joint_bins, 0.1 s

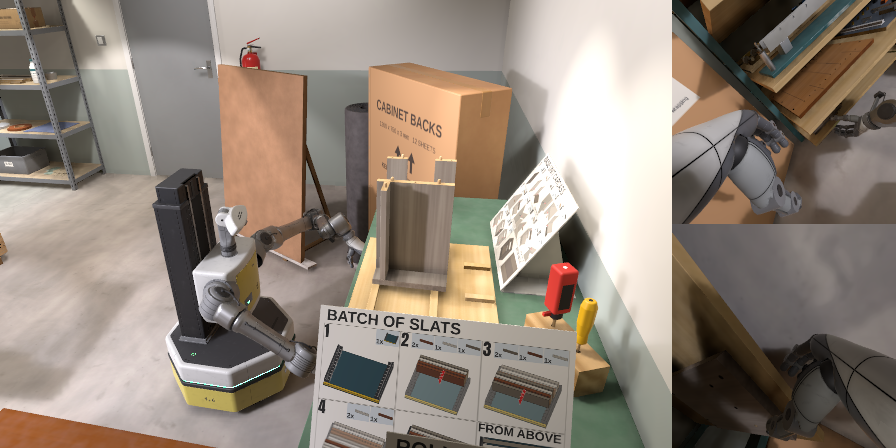R joints 63 21 -105 72 -5 -38 -71, 747 51 -6, 91 41 0, 0 0 -100, 69, tips 12 9 134, 25 94 135, 6 94 135, -11 94 131. L joints 45 75 -26 137 69 -83 52, 549 280 331, 0 0 -100, -97 26 0, 67, tips 12 -9 134, 25 -93 135, 7 -93 136, -12 -93 132. Torso joints 71. Base. Camera 872 -1560 1509, -20 87 -45, 98 21 -3

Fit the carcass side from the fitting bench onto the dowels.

128 124 129 115 130 137 127 170 128 128 128 128 128 128 128 128 128 128 128 128 128 128 128 128 128 128 128 166 128 128 128 128 128 128 128 128 128 128 128 128 128 128 128 128
